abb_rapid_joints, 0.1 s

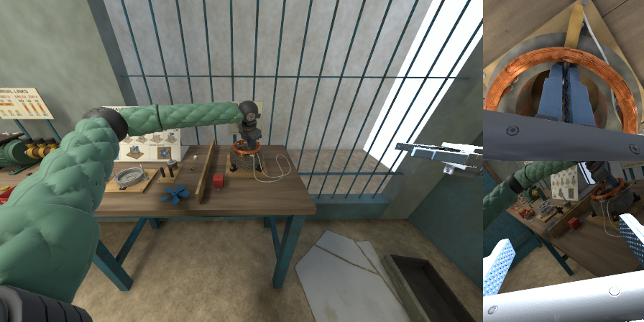R joints 27 39 7 126 -66 71 -9, 603 -254 303, 20 98 -7, 93 -21 -29, 110. L joints 97 45 -95 100 -102 78 28, 869 219 106, 34 -1 -94, -45 -88 -15, 5. Torso joints 510. Camera 136 37 491, 80 26 -54, 31 -95 1
T_ROB_R: MoveAbsJ [27.5,39.3,7.4,125.8,-65.8,71.0,-8.6], vmax, fine, tool0;
T_ROB_R: g_MoveTo 110.0;
T_ROB_L: MoveAbsJ [97.0,44.8,-94.9,99.6,-101.5,77.7,27.7], vmax, fine, tool0;
T_ROB_L: g_MoveTo 5.0;
Set_torso [509.7];

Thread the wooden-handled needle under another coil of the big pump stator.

T_ROB_L: MoveAbsJ [97.2,45.8,-94.7,101.5,-101.6,78.3,29.2], vmax, fine, tool0;
T_ROB_L: g_MoveTo 0.0;
